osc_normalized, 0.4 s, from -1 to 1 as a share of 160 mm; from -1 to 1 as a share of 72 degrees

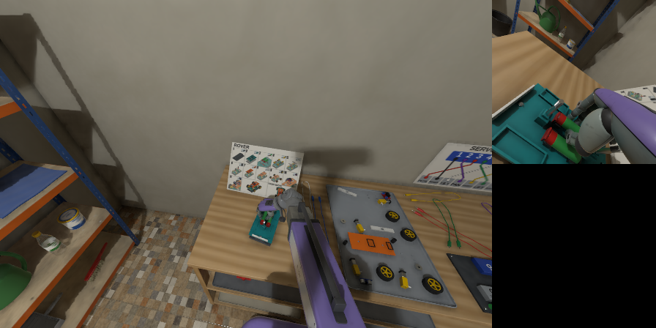R 585 181 855, 2 -1 -100, 24 97 0, 12, tips 13 35 121, 23 62 122, 5 62 123, -8 29 64, -17 31 56. Base. Camera 46 186 1680, 75 13 -65, 17 -99 0

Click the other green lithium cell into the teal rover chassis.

[0.003, -0.002, -0.036, 0.000, 0.000, 0.000, 1.00, 0.000, 0.000, 0.000, 0.000, 0.000, 0.000, 0.000, 0.000, 0.000, 0.000, 0.000, 0.000, 0.000, 0.000, 0.000, 0.000, 0.000, 0.000]
